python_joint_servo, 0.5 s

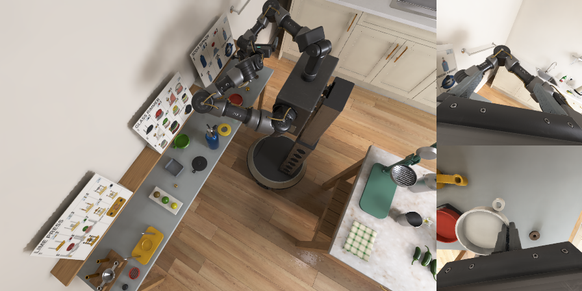R joints 99 24 -126 102 -57 2 -30, 507 -214 896, 0 0 -100, 28 -96 0, 3. L joints 106 22 -53 140 -52 -18 -27, 327 -81 1391, 17 -97 -18, -96 -21 20, 110. Torso joints 783. Base. Camera -6 811 2250, 25 -30 -92, -85 -52 -7
right.servo_j([1.736, 0.423, -2.204, 1.785, -0.991, 0.036, -0.526])
right.gripper.move(0.003)
left.servo_j([1.849, 0.383, -0.925, 2.435, -0.899, -0.310, -0.478])
left.gripper.move(0.110)
torso.move(0.783)
base.move(0.000, 0.000, 0.000)

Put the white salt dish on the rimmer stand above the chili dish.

right.servo_j([1.753, 0.390, -2.215, 1.796, -0.979, 0.046, -0.725])
right.gripper.move(0.000)
left.servo_j([1.849, 0.384, -0.924, 2.436, -0.899, -0.310, -0.478])
